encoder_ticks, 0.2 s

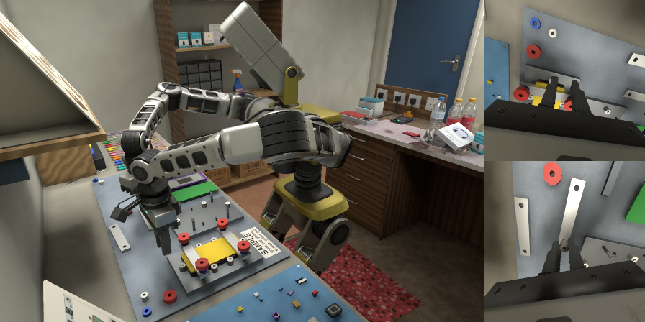R joints 105 18 -111 82 -73 77 -60, 491 -63 929, 1 0 -100, -87 -50 -1, 15. L joints 118 30 -126 89 -63 71 -125, 490 166 949, 0 0 -100, 13 -99 0, 24. Torso joints 373. Base. Camera 569 769 1425, -40 -82 -42, -89 45 -3
3248,2254,789,2985,1213,2921,1362,15,3393,2385,611,3060,1326,2856,622,24,373,0,0,2048

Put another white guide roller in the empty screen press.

3279,2231,805,3087,1224,2914,1479,10,3306,2388,640,2946,1281,2863,562,24,374,0,0,2048
